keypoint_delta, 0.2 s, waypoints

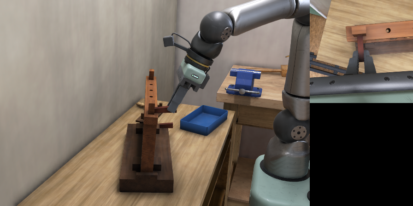R 53 326 869, -43 90 0, -1 0 100, 11. Base. Camera 568, 1 34 94, 100 -2 0

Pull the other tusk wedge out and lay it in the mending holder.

R528524500456474511456474490 B500500500
